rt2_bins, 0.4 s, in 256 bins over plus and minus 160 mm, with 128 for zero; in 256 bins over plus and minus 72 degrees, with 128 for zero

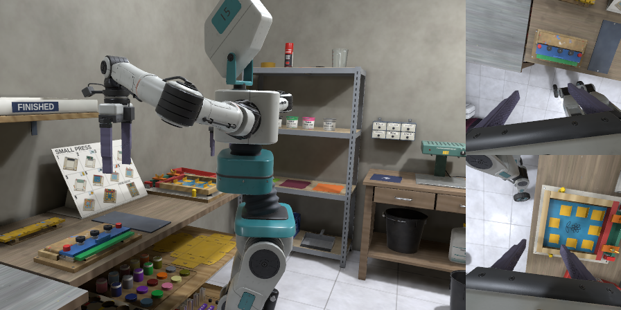R 182 -562 978, 0 0 -100, 94 -34 -1, 90. L 380 330 1079, 0 0 -100, 0 -100 0, 128. Base. Camera -7 1341 1275, 7 -99 -15, -100 -7 3

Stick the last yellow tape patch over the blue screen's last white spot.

1 128 128 128 128 128 128 76 128 128 128 128 128 128 0 128 128 128
